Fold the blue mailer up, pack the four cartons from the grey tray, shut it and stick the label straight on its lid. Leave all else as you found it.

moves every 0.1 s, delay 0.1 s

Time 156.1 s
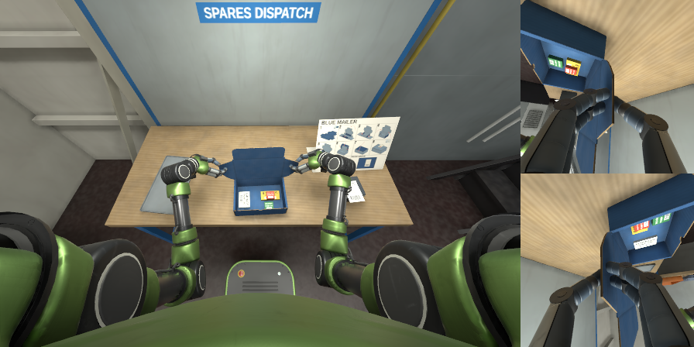C558 R541672365432571519472500404000t500492645i512506645m488509647e559658256 L456672360565571528460500592000t500509644i512496645m488492646e445659248 E500558

hold
Lm500515493
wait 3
R500500496500504500500 L501499496500495500500
R498501488500515500500 L503500488500485500500
R495501481500525500500 L507501481500474500500
R491501475500533500500 L512501475500467500500
R487501474500536500500 L516501475500464500500
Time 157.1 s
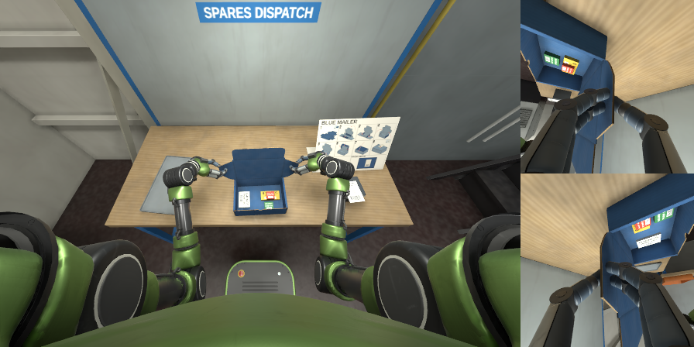C558 R540672363435571527461499408000t500492645i512505645m488509647e558659250 L457672358561571535449501586000t500510644i512496645m488492646e446659241 E500558

R483501476500537500500 L520501478500463500500
R479501480500537500500 L523501483501463500500
R477500485500536500500t500517491i500487493m500485493 L525500488501463500500
R475500489501537500500 L526500492501463500500
R474499493501537500500t500516492i500484493m500487494 L527499497501463500500
